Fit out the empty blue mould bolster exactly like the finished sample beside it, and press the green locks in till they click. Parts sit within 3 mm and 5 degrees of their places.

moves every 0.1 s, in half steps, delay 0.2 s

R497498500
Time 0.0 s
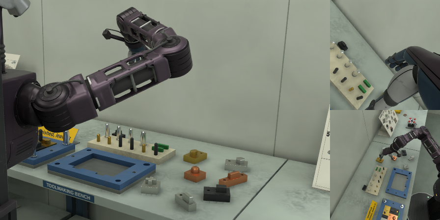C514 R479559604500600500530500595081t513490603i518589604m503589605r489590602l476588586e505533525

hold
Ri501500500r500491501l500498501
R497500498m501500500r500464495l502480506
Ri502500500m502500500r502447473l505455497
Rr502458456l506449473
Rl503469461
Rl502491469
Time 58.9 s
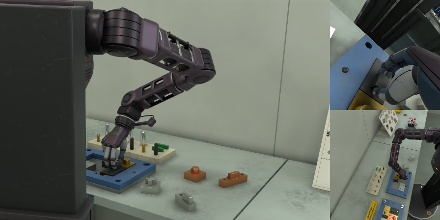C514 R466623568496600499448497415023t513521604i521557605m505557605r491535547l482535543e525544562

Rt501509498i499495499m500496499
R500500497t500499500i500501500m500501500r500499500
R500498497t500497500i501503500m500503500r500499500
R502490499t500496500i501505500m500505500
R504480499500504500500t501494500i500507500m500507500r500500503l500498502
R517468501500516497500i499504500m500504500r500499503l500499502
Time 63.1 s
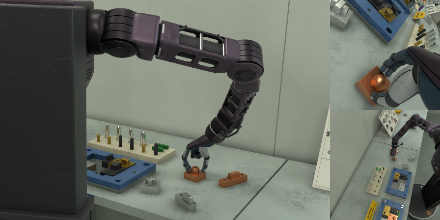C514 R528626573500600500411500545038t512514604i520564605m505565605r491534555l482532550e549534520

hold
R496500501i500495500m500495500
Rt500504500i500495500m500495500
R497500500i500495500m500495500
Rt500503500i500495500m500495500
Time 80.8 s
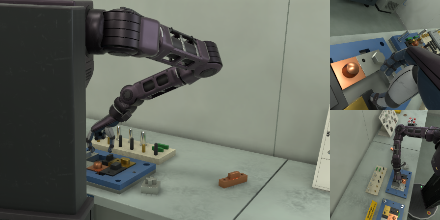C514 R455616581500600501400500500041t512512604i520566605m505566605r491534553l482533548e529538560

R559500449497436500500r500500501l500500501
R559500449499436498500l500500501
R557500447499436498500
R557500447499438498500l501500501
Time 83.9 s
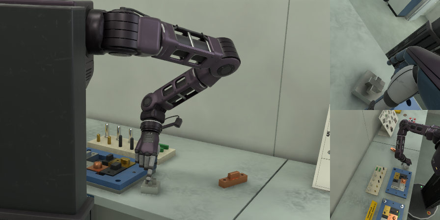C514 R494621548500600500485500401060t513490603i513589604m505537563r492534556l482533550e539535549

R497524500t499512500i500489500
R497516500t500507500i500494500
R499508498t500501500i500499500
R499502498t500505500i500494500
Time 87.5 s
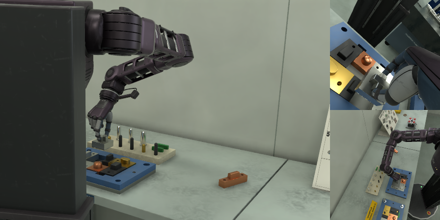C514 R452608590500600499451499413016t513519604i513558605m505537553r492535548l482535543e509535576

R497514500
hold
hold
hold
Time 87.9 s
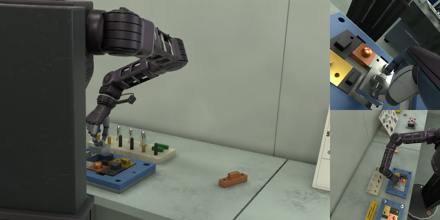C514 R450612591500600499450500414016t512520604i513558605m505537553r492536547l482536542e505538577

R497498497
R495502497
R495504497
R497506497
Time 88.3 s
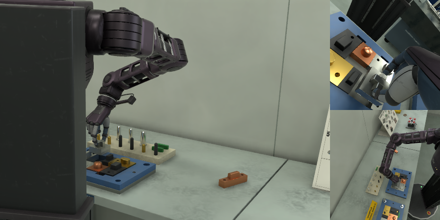C514 R450613591500600500450500414016t512520604i512558605m505537553r492536547l482536542e505538577

R497506497
R497508497
R499508498
R499506498
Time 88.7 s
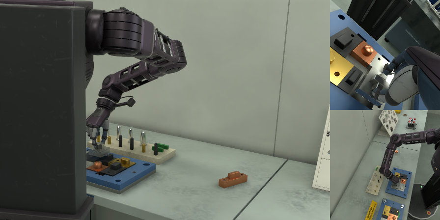C514 R450615591500600500450500414016t512520604i512558605m505537553r492536547l482536542e505540577

R499506498
R499506498
R499506498
R497506497
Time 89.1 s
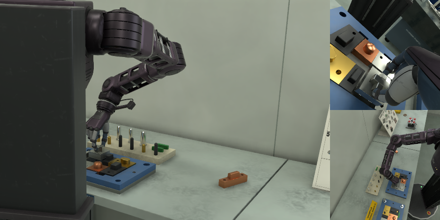C514 R450617591500600500450500413016t512520604i512558605m505537553r492536547l482536542e504541577

R496506498
R496506498
R499506498
R501508502
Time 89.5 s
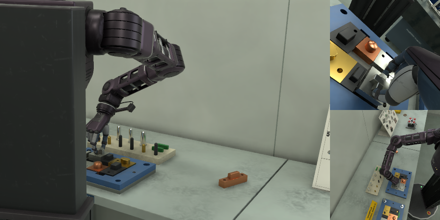C514 R450619591500600500450500414016t512520604i512558605m505537553r492536547l482536542e503543577

R501508504
R500506503
R500504503
R500506500
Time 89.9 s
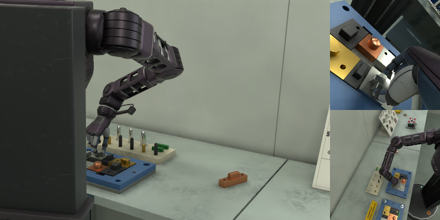C514 R450622592500600500450500414016t512520604i512558605m505537553r492536547l482536542e502544577

R499504498
hold
hold
R499502498t500511498i502489498
Rt500501500i500500501
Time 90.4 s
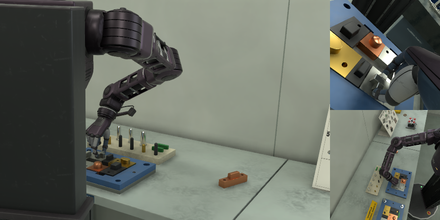C514 R451623592500600500450500414016t512520604i512558605m505537553r492536547l482536542e502545576

R499500498t500498500i500502500
R499498498t500496500i500504500
R502488499500502500500t500489500i500510500m500499502r500500501l500499501
R506480498501508502500i500511500m500500505r500497503l500498504
R517474493504520502500i500506500m500499506r500498505l500499503e545474487
R533474487505534503500t500498500m500500505r500499503l501499505e568470475
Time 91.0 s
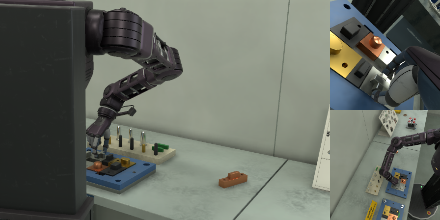C514 R451622592500600500449500414024t512514604i512564605m505537553r492536547l482535542e502545576

R549478483508548503500t501500500m500500504r500500502l500500503
R558486481511556504500m500500503r500500502
R562490480514562504500l500500501
R564492479515564502500r500500502
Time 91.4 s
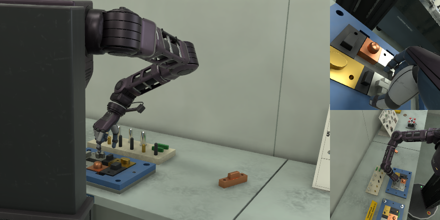C514 R458617590499600504431502428033t512508604i512570605m505537560r492534551l482534548e516540571

R564494479517564501500r500500502e577468421
R565496480517564498500l500500501e564466425
R564498481514564495500r500500502e554472426
R562498480512564495500r500500501e548484421
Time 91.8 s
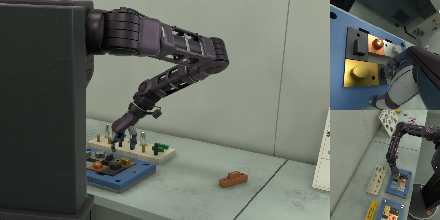C514 R472616586502599515406507467033t513508604i512570605m505536562r492534554l482534549e535534555

R561496478509564495500l501499501e540502415
R561496481509564495500e533510413
R563498484508566493500
R563500484505566493500
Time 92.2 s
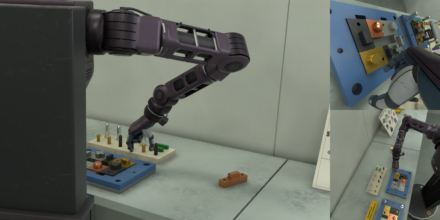C514 R486615583514597521402511514033t513508604i512570605m505536562r492534555l482533550e545531538

R565500486502566496500
R565498486502566499500
R565500486500564500500
R565500486500566503500
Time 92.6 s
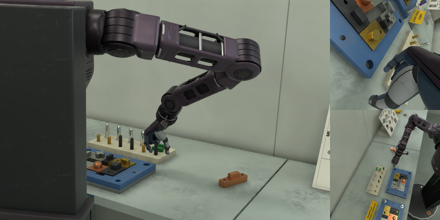C514 R500615579526595514420514558033t513508604i512570605m505536562r492534555l482533550e549533523

R566500487501566504500
R568502486501566507500
R568502483501566510500
R568502483502566511500
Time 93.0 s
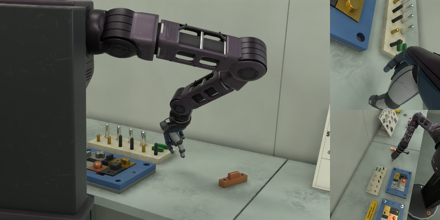C514 R515615576528596501456512589033t513508604i512570605m505536562r492534555l482533550e550531514

R566502484505566512500
R569502485508568512500
R568502483509568511500
R568502483511566512500
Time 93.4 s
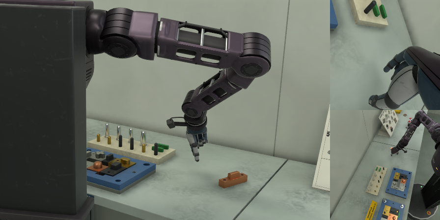C514 R529615572518598491502509600033t513508604i512570605m505536562r492534555l482533550e551528509

R566506482512566511500
R566506482512564508500
R561508484512558505500
R550510488511550504500
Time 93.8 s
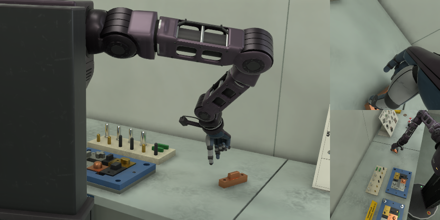C514 R544616568505600493548504588033t513508604i512570605m505536562r492534555l482533550e551525506

R536512490507538502500
R523514493503526500500
R513512497502516499500
R504510499500508500500
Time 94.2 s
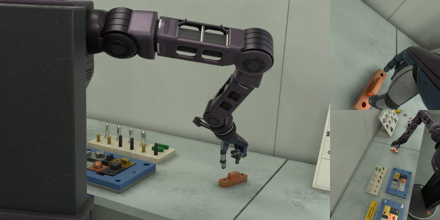C514 R555619565500600500576500565033t513508604i512570605m505536562r492534555l482533550e551526505

R500506500
hold
hold
hold
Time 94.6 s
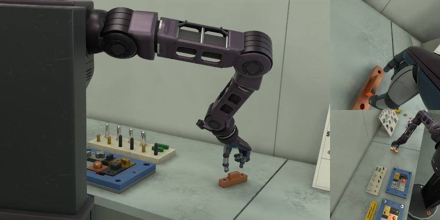C514 R557621565500600500581500558033t513508604i512570605m505536562r492534555l482533550e551527507

hold
hold
R498498501
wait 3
R498512501
R498524501
R497524500
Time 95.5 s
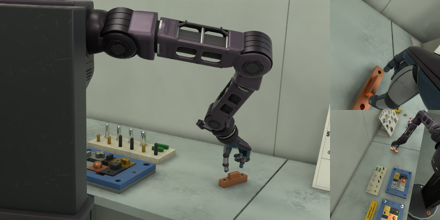C514 R557621565500600500581500559033t513508604i512570605m505536562r492534555l482533550e551527507

R499518498
hold
hold
hold
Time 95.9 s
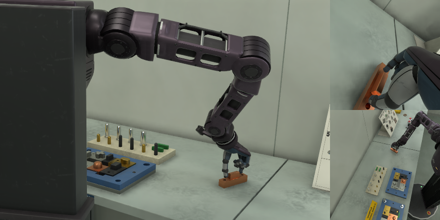C514 R557626565500600500581500559033t513508604i512570605m505536562r492534555l482533550e551530509

R497500500t500506500i500495500
hold
Ri500495500
R499500498t500504500i500495500
Rt500504500i500495500
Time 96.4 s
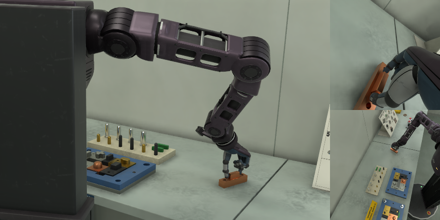C514 R557626565500600500581500559026t513513604i512566605m505536562r492534555l482533550e551531509

Ri500499500
Rt500504500i501494499
Rt501513498i502485497m500500498r500500498l500500498
Rt501522495i503476494m500500497
Rt502523494i503476493r500500497l501500498
Rt502524493i503475492m500500497l501500498
Rr500500498
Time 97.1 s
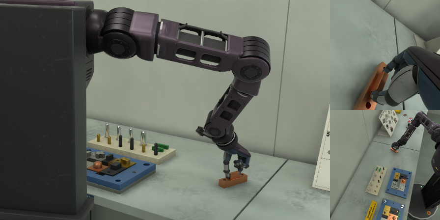C514 R557626565500600500581500559021t513516604i513562605m505536560r492534554l482533549e551531509

Rt501524493m500500497r500500498l500500498
R496494501r500500498l500500498
R493486501500498500500
R478474506502488499500m500500498r500500498l500500498
R457462509502478499500
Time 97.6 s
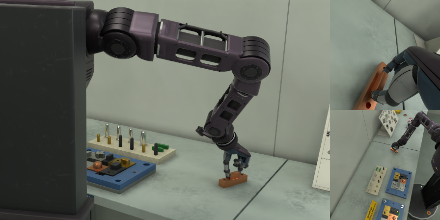C514 R557626565500600500581500559020t513516604i513562605m505536556r492533551l483533546e551531509

R426460512500462500500
R404464515500450500500t503524493m500501498r500501499l500501499
R390472517500442500500
R380478518500436500500
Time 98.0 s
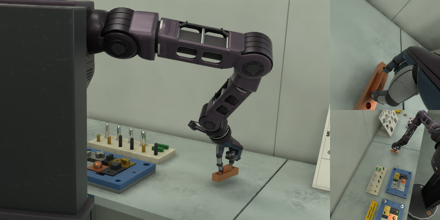C514 R548620566500600500570500571020t512516604i513562605m505537554r492533549l482533544e551527506

R377480517500434500500
R377480517500434500500r499501499l500501499e499514523
R377480520500434500500e496518535
R377478520500434500500e493524541
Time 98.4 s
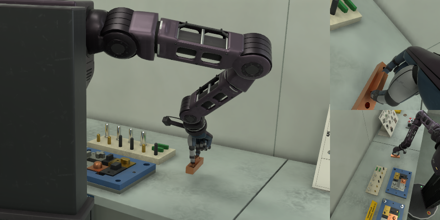C514 R524616570500600500532500595021t514516604i513562605m505538553r492534548l482534543e551529508

R375480519498434501500e493526546
R377480517498434501500e486528560
R377480517501434502500e483524571
R375478519501434502500
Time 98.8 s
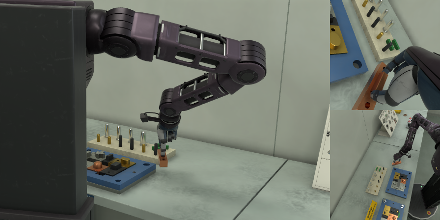C514 R498612574501600500484500599021t514516604i513562605m505538553r491535547l482535543e550534517

R378480519500436500500
R380482518500436500500
R390490514500440500500
R407500512500450500500e449500590
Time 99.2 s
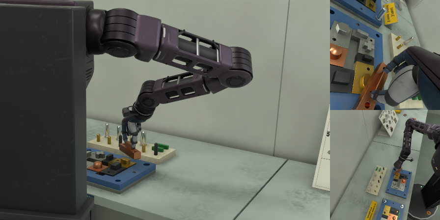C514 R473608578500600500441500581021t514516604i513562605m505538553r491535547l482535543e544540534

R436512509500466500500
R461520505500480500500
R482518500500490500500
R493512498
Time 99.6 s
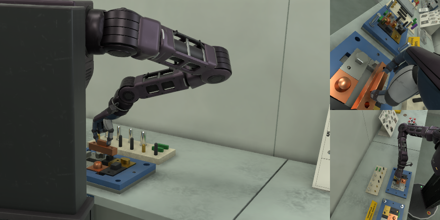C514 R453609581501600500416500554021t514516604i513562605m505538553r491535547l482535543e534541553

R499504498
hold
hold
hold
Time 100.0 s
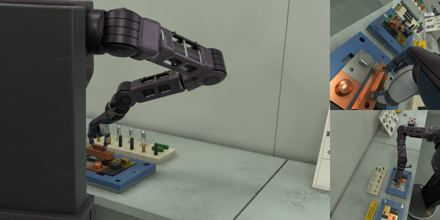C514 R451613581501600500413500550021t514516604i513562605m505538553r491535547l482535543e532543555

hold
R497496497
hold
R497496497
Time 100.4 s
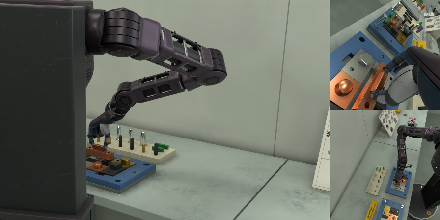C514 R451613581501600500413500550021t514516604i513562605m505538553r491535547l482535543e532543555

hold
Rt500524493r500501499
hold
R497500497502498499500
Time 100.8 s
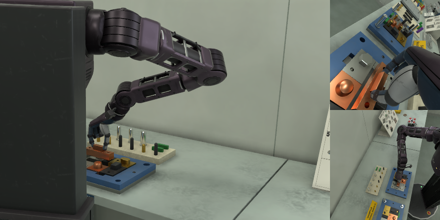C514 R451613581501600500413500550021t514516604i513562605m505538553r491535547l482535543e532543555

R497502497503496500500
R497506497503498500500
R499506498
R499506498
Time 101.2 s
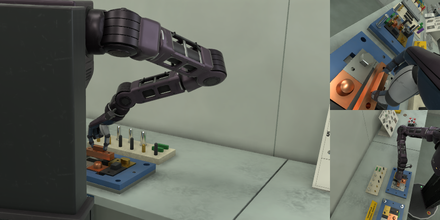C514 R451613580501600501413500549021t512517604i513562605m505538553r491536547l482535542e532544555

R499506498
R499508498
R497506500t503524493
R497506500
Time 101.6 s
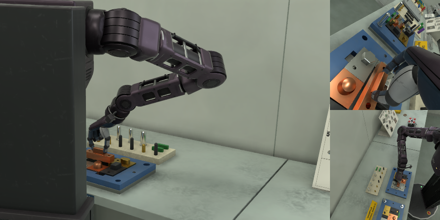C514 R451615580501600502413500549021t512517604i513562605m505538553r491536547l482535542e531545554

R497504500
R499506498
R499508498
R497508497
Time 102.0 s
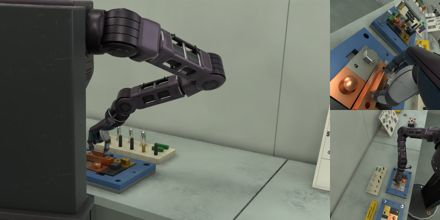C514 R451617580501600502413500549021t513516604i513562605m505538553r491536547l482535542e531546554

R497508497
R497508500
R497508500
R499506498
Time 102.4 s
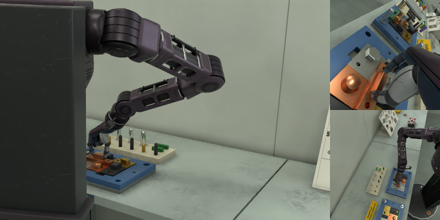C514 R451620580501600502413500549021t513516604i513562605m505538553r491536547l482535542e530548553

R499504498
R499504498
R496506498
hold
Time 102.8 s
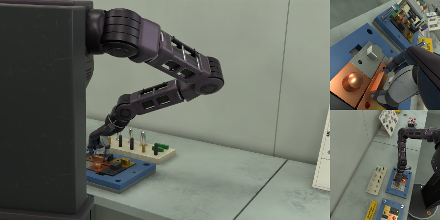C514 R452622580501600502413500549021t513516604i513562605m505538553r491536547l482535542e530549553

R499500498
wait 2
R499502498t501513498i501487498
Rt500499500i500499500
R499500498t500498500i500502500
R500498500t500496500i500504500
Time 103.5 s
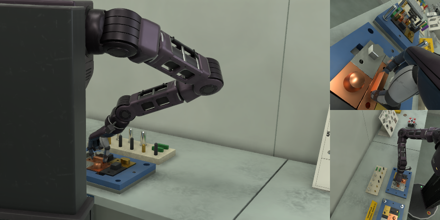C514 R451623580501600502413500549022t513516604i513562606m505538553r491536547l482535542e530550553

R498488501t500493500i500506500m500499502r500500501l500500501
R497476505500500497500t500494500i500506500m500500505r500498505l500499502
R493462525498500491500t500497500i500502500m500500506r500499504l500498505
R487452549497500484500m500500505r500498504l500499503
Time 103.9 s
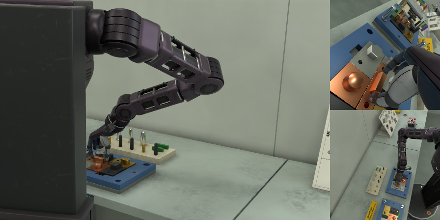C514 R451621581501600502413500549030t513510605i513568606m505537554r491536547l482535543e530549553

R482456582496500471500t500501500m500500504r500499504e440438587
R477468608495498461500m500500503r500500504l501500501e411430602
R473478624497498466500
R475488629499500477500m500500502l500500501
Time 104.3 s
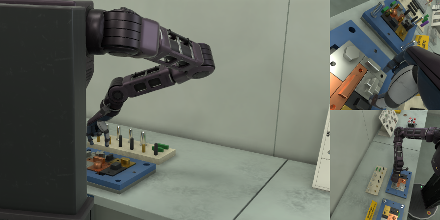C514 R449613593516599500414514549031t513509605i513569606m505537560r492533553l481533546e524540564

R480500626501502502500l500500501
R485508622501502523500l500500501
R487514613503502534500l500500501
R489520597506504537500l500500501
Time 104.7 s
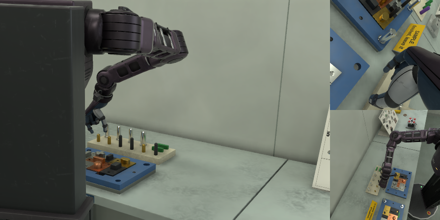C514 R445611620525597498415523548031t513509605i513569606m505537563r492534555l482533548e506533578

R493524570505504527500l500500501
R497524545505502517500
R497520521l501500501
R500516506501500504500
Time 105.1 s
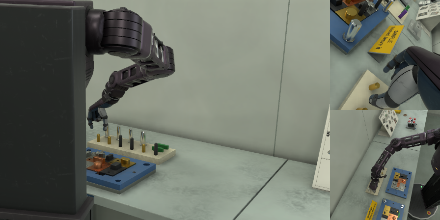C514 R442615639503600499413503550031t513509605i513569606m505537563r492534555l482533549e497544579

R500508500
hold
hold
R499500498
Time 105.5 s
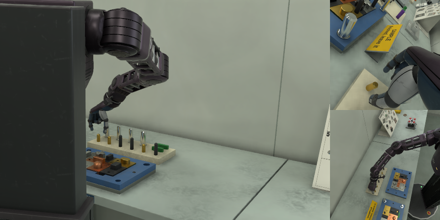C514 R442618641500600500413500550031t513509605i513569606m505537563r492534555l482533550e493549578

hold
Rt500506500i500494500
R497506497t500503500i500495500
R497512497t500512498i501488498m500500499r500500499l500500499
R499514498t500504500i500495500r500499500l500500501
R499514498t500503500i500495500l500500501
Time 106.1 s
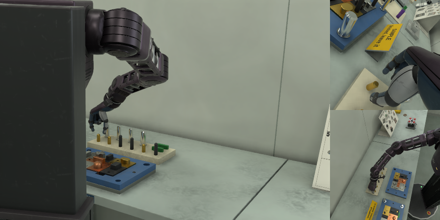C514 R442619641500600500413500550025t513513605i513564606m505537563r492534555l482533550e493549578

R499514498t500502501r500500501
R499514498t500503500m500500501
R496508498t500504499i500495499
Rt501518495i502481494m500500498r500500498l500500498
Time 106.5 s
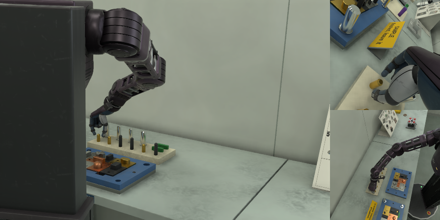C514 R442622641500600500413500550016t513519604i513558605m505537562r492534556l482533550e491551577

R499498498502500499500t499500500i499500500m499500500r500500499l500500499
Rt500508499i501495499m500500499r500500499l500500499
Rt500494502i499510502m500500501r500500501l500500501
Rt500500501i500501501
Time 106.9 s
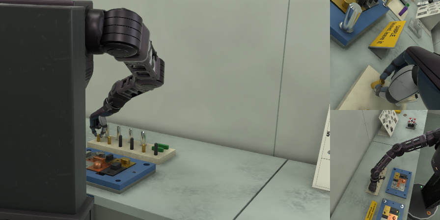C514 R442623641500600500413500550006t513526603i513551604m505537562r492534555l482533549e490552577

R497500500
Rt501506498i501493498m500500498r500500498l501500498
Rt500504500i500497500m500500501r500501500l501500500
Rt500503501i500498501m500500501r500500501
